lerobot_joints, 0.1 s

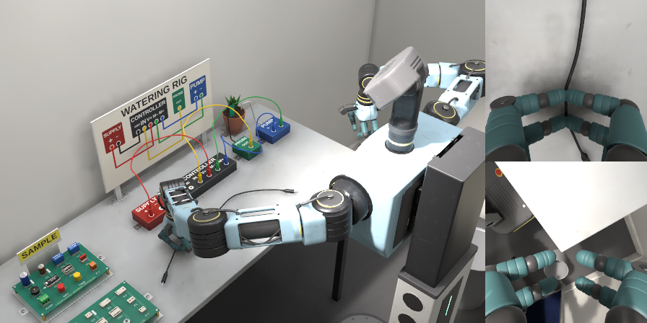R joints 105 90 -112 125 86 -85 68, 362 -358 104, 0 0 -100, 85 -53 0, 21, tips 19 -18 109, 19 19 109, -19 19 109, -19 -18 109. L joints 84 53 -106 81 89 -69 39, 520 323 0, 0 0 -100, -99 -17 0, 0, tips 19 5 109, 19 -6 109, -19 -6 109, -19 6 109. Torso joints 630. Base. Camera -473 1081 1340, 53 -56 -64, -73 -68 -2
{"right_j1.pos": 105.4, "right_j2.pos": 89.9, "right_j3.pos": -111.9, "right_j4.pos": 125.5, "right_j5.pos": 86.1, "right_j6.pos": -84.9, "right_j7.pos": 67.6, "right_grip.pos": 19, "right_thumb_x.pos": 18.6, "right_thumb_y.pos": -18.4, "right_thumb_z.pos": 109.3, "right_index_x.pos": 18.6, "right_index_y.pos": 18.7, "right_index_z.pos": 109.1, "right_middle_x.pos": -18.6, "right_middle_y.pos": 18.6, "right_middle_z.pos": 109.0, "right_ring_x.pos": -18.6, "right_ring_y.pos": -18.2, "right_ring_z.pos": 109.1, "left_j1.pos": 83.8, "left_j2.pos": 52.6, "left_j3.pos": -105.8, "left_j4.pos": 81.3, "left_j5.pos": 89.0, "left_j6.pos": -68.7, "left_j7.pos": 38.9, "left_grip.pos": 0, "left_thumb_x.pos": 18.6, "left_thumb_y.pos": 5.5, "left_thumb_z.pos": 108.9, "left_index_x.pos": 18.6, "left_index_y.pos": -6.5, "left_index_z.pos": 109.3, "left_middle_x.pos": -18.6, "left_middle_y.pos": -5.7, "left_middle_z.pos": 109.4, "left_ring_x.pos": -18.6, "left_ring_y.pos": 6.1, "left_ring_z.pos": 109.0, "t1.pos": 629.8, "forward.pos": 0.0, "left.pos": 0.0, "turn_left.pos": 0.0}

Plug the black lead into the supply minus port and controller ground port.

{"right_j1.pos": 101.5, "right_j2.pos": 74.4, "right_j3.pos": -111.8, "right_j4.pos": 124.9, "right_j5.pos": 86.3, "right_j6.pos": -79.6, "right_j7.pos": 88.6, "right_grip.pos": 19, "right_thumb_x.pos": 18.6, "right_thumb_y.pos": -17.8, "right_thumb_z.pos": 109.5, "right_index_x.pos": 18.6, "right_index_y.pos": 18.2, "right_index_z.pos": 108.9, "right_middle_x.pos": -18.6, "right_middle_y.pos": 18.2, "right_middle_z.pos": 108.9, "right_ring_x.pos": -18.6, "right_ring_y.pos": -18.2, "right_ring_z.pos": 109.0, "left_j1.pos": 84.3, "left_j2.pos": 52.7, "left_j3.pos": -105.6, "left_j4.pos": 81.5, "left_j5.pos": 89.2, "left_j6.pos": -69.4, "left_j7.pos": 39.0, "left_grip.pos": 18, "left_thumb_x.pos": 18.6, "left_thumb_y.pos": 18.5, "left_thumb_z.pos": 108.9, "left_index_x.pos": 18.6, "left_index_y.pos": -18.5, "left_index_z.pos": 109.3, "left_middle_x.pos": -18.6, "left_middle_y.pos": -18.7, "left_middle_z.pos": 109.4, "left_ring_x.pos": -18.6, "left_ring_y.pos": 19.1, "left_ring_z.pos": 109.0, "t1.pos": 629.8, "forward.pos": 0.2, "left.pos": 0.2, "turn_left.pos": 0.0}
